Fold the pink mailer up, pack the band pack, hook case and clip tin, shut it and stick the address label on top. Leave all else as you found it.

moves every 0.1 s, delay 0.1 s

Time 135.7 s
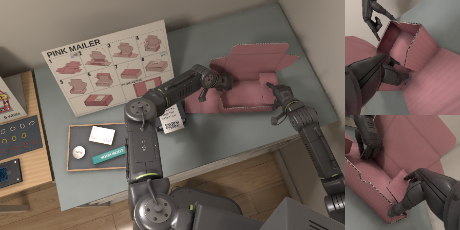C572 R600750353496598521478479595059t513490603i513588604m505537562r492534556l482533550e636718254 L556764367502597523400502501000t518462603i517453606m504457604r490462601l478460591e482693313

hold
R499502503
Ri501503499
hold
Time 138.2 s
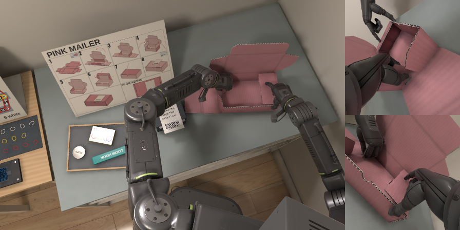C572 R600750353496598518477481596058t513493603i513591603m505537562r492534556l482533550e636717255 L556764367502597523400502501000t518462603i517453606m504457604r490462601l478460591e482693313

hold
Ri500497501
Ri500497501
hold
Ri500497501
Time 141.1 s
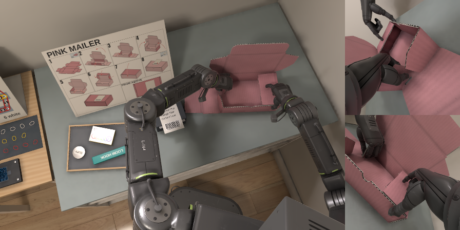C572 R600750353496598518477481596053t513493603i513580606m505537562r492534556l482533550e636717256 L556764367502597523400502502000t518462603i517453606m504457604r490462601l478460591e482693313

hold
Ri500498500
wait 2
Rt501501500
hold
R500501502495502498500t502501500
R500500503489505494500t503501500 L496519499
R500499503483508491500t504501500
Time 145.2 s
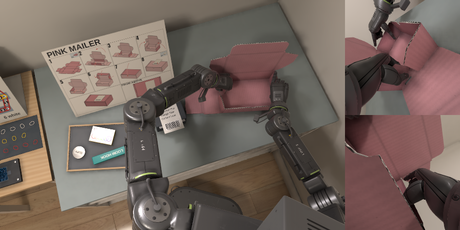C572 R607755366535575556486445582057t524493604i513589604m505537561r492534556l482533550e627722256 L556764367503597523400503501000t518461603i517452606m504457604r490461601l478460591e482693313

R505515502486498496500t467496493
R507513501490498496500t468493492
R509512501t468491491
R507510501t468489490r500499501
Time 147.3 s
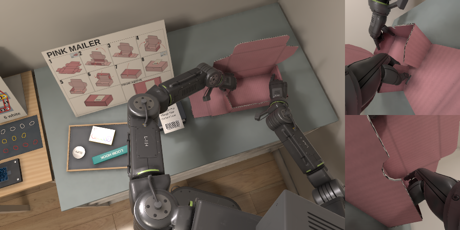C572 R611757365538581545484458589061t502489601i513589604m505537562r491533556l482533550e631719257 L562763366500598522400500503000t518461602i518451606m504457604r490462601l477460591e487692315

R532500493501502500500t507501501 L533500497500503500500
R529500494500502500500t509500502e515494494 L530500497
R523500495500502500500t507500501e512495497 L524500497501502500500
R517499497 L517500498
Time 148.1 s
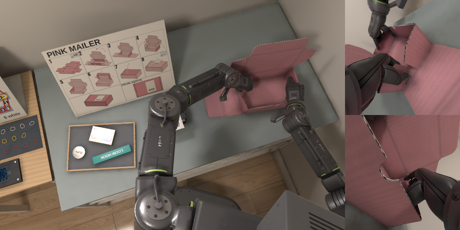C572 R624757363539581544487458590060t513490603i513589604m505537562r491533556l482533550e638717254 L575763366501597523400500506000t518461602i518451606m504457604r490463600l477460591e499693315

hold
Rt500499500
hold
R500499497 L499499499
R500498496 L498499498i498526487m500507496r500501500
R499498495 L498498497
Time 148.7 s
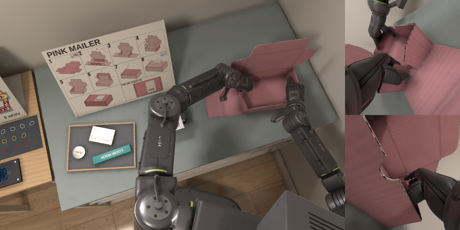C572 R624757363539581544487458590061t513489603i513589604m505537562r491533556l482533550e638717253 L575763366501597523400500506000t518461602i518451606m504457604r490463600l477460591e499693315

hold
R499499498 Lr501502499
hold
hold
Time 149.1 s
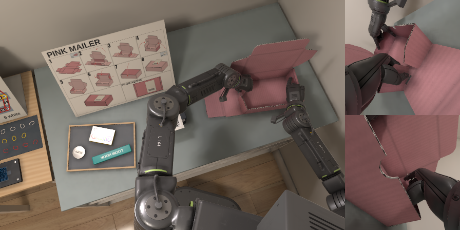C572 R624757362539581544487458590061t513489603i513589604m505537562r491533556l482533550e638717253 L575763366501597523400500506000t518461602i518451607m503457604r491463601l477460591e498693315

R500499496 Lt499481490i499517494m500504498r500501499
R499499493 Lt500497499i500503500m500501500r499500500
R500499488 Lt500501500i500499500m500499500r500499500l500499500
R500499484 L500498499t500501500i499499500m500498500r500498500l500498500
R501499482 L500492499t500501499i500497499m500498499r500498500l500497500
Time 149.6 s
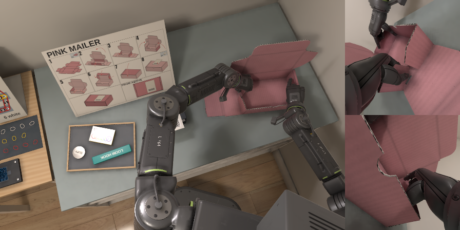C572 R624757360539581544487458590061t513489603i513589604m505537562r491533556l482533550e640718250 L575763366501597523400500506000t519463603i518450607m503456605r490462601l478460591e498693315

R501500482 L500483499t499501499m500498499r500498500l500497500
R501499485 L499470499t497508500i500494499m500493500r499487502l499490501e491482508
R501500488t499500500 L499460499t495517501i500491499m500487501r499478501l499480501e489476510
R499498494t499500500 L498457499t494522501i500489499m500484501r500478499l499478500e488475509
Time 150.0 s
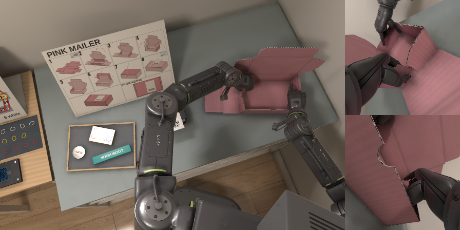C572 R625757354539581544487458590061t513489603i513589604m505537562r491533556l482533550e642718246 L575757366501597523400500506006t517468603i518446606m503451604r489453602l477453592e495688317

R497497499 L499461498t496515501r501490499l500485500e491479507
L499474499t498507501i500496500r501495499
Lr500499500
L499496499
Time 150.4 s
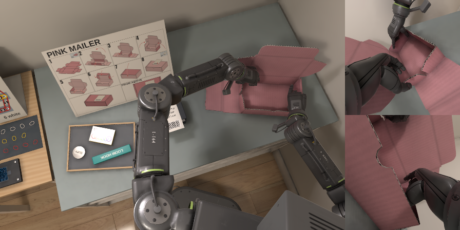C572 R624756354539581544487458590061t513489603i513589604m505537562r491533556l482533550e642718246 L575745366501597523400500506035t513485604i518436605m503437605r490437602l477434592e492682319

hold
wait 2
Lt500502500i499496500m500503499r500501500
Lt500510501i498488501m501516489r500511496l500504500
Lt500519500i496480500m501523476r501527480l503520492
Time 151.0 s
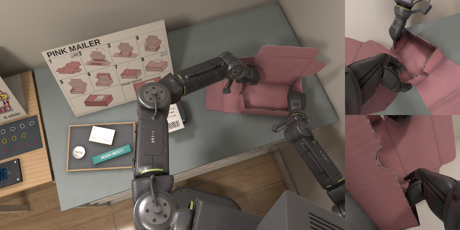C572 R624756354539581544487458590061t513489603i513589604m505537562r491533556l482533550e642718246 L575745366501597523400500506037t513487605i517432606m503442603r489439601l477435592e492682319

Lt500523498i496480498m502522463r502529463l506533475
Li497486497r501517463l504527462
Lr500504475l502514468
Lm501502494r501500488l500501481
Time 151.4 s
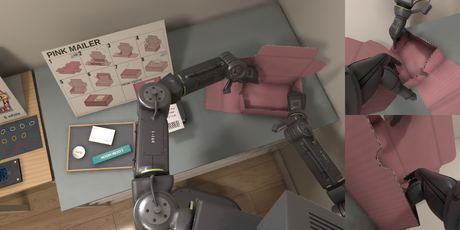C572 R624756354539581544487458590061t513489603i513589604m505537562r491533556l482533550e642718246 L575745366501597523400500506059t513509603i513412604m505464567r491466561l482468557e492682319

Lm500500496
Lt500501500r500500498
Lr500500499
hold
hold
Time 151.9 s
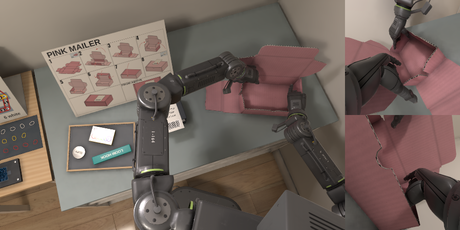C572 R624756354539581544487458590061t513489603i513589604m505537562r491533556l482533550e642718246 L575745366501597523400500506061t513511603i513411604m505464563r491466556l482467551e492682319

R499500500498498501500 L497499497499497499500t500495501i500509499
R498500500496496502500 L494499496499493498500t500491500i499516492
R498501501493493503500 L490498494498487497500t500489496i500516489
R497502501491490504500 L488498492497483496500t500487489i500511488
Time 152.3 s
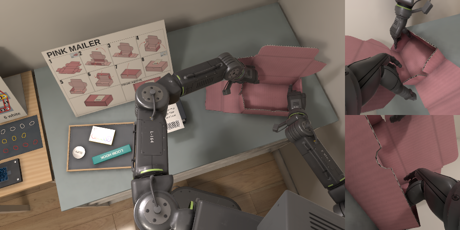C572 R624757354536583542484461591061t513489603i513589604m505537562r491533556l482533550e644717247 L573745365501598522400501499044t513502603i512427598m505464563r492467556l482467551e489681319

R496503502489488505500 L486498491497480496500t500488487i500503494
R496503502488488506500 L486498490497479496500t500490490i500503497
R496503502488488506500 L486498490497479495500t500495500i501505498m500500499r500500499l500500499
R496503501488488506500 L486499490496479495500t500501500i500501499e481501496
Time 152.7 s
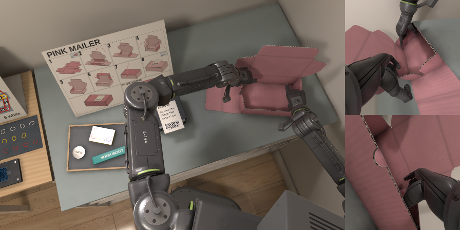C572 R622759355526590534473473592061t513489603i513589604m505537562r491533556l482533550e648710251 L569744362501598519403506475028t513489592i513433591m505463563r492467556l482467551e481680318

R496503502489487506500 L486499491496479495500t500499499i500501500
R496503502489487506500 L486498491497479495500
R497503502489488506500 L486498491497479495500m500500501
R497503502488488505500 L486499490497479495500
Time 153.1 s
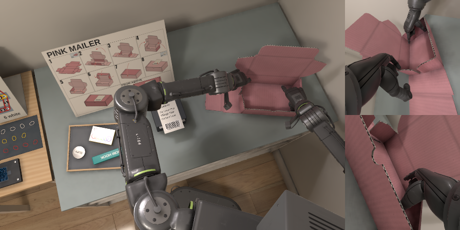C572 R620760355515596525460483590061t513489603i513589604m505537562r491533556l482533550e652702257 L564744359503599516413510451027t513488591i513433591m505464562r492467555l482467550e475683315

R496503502488488505500 L485499491497479496500
R496503502488488505500 L485499491497479496500
R496502502488488506500 L485499491497479496500
R497503502488488506500 L484502490497479495500
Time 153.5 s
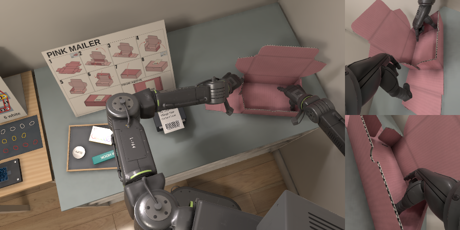C572 R619762356508599513449493586061t513489603i513589604m505537562r491533556l482533550e651695264 L559744356504599513429512431027t513488591i513434591m505464563r492467555l482467550e470688312

R497504502489488506500 L479515486498483496500
R499505502490489505500 L475530481498488497500e483518483
R501508501493492504500 L471543478499493499500e482518481
R502510499 L473547479
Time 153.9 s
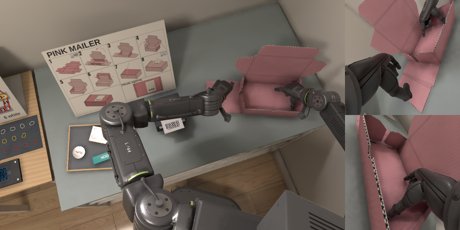C572 R619764357501600501438500579061t513489603i513589604m505537562r491533556l482533550e645695270 L551752350506599511442513419027t513488591i513434591m505464563r492467555l482467550e464693306

R502511498 L479545484
R502511498 L486538491
R501513498 L494528497
R502515498 L498519501
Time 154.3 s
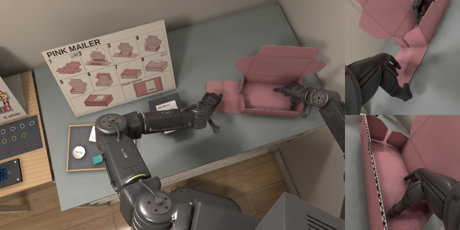C572 R619765357500600500437500578062t513488603i513590604m505537562r491533556l482533550e643696272 L545765346506599511443513419027t513488591i513434591m505464563r492467555l482467550e462699301

L501511502
R502515497t500502501
hold
Ri501499501
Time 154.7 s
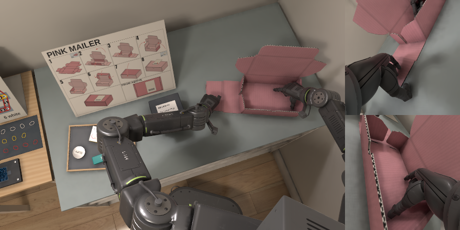C572 R619765357500600500437500578063t512488603i512590603m505537562r491533556l482533550e642697272 L545768346506599511443513419027t513488591i513434591m505464563r492467555l482467550e462700301

Rt500503501
Ri501498501 L502502502
Rt500504501 L502503506
L502504510
L502504511
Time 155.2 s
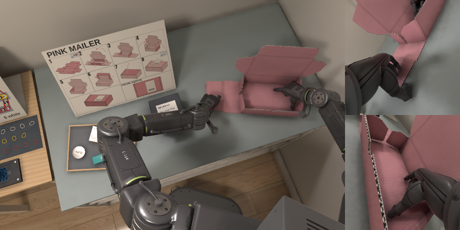C572 R619765357500600500437500578063t512488603i512590603m505537562r491533556l482533550e642697272 L545768347506599511443513419027t513488591i513434591m505464563r492467555l482467550e463700301

L502504511501500499500
Rt501505502 L501502508505500496500t500499500
Ri502497501 L501499506509500493500t499499500
L500496503512500492500
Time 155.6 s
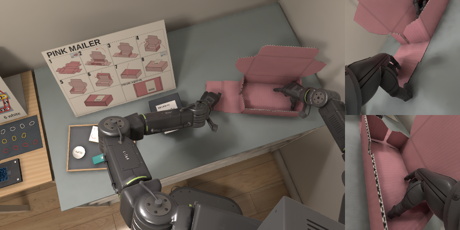C572 R619765357500600500437500578062t513488603i512590603m505537562r491533556l482533550e642696272 L545767350510598515443518420027t514489591i513434591m505464563r492467555l482467550e462701300

L501494502513500492500
Rt500506502i502496502 L501490501514501492500e489511484
L501486501514501492500t498499499
Ri502495502 L502482501514501492500
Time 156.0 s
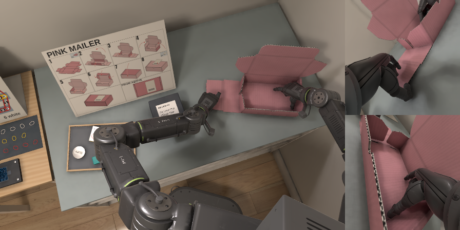C572 R619765357500600500437500578062t513488603i512590603m505537562r491533556l482533550e642697272 L545764350518593531445536424027t514489591i513434591m505464563r492467555l482467550e459705295

L505479501512500493500t498498499
L509472501509500495500
Rt499507502 L514466502
L521461502
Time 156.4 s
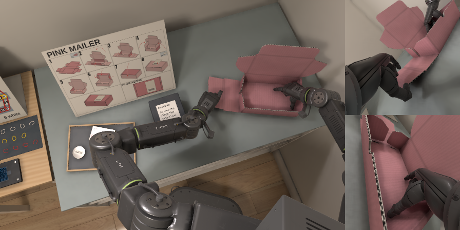C572 R619765357500600500438500578062t513488603i512590603m505537562r491533556l482533550e642697272 L548755350524588541448548429027t513488591i513434591m505464563r492467555l482467550e457706292

Ri503494502 L528459501e512488520
L534462499t500501500
Rt499508502 L538468498
L541474498
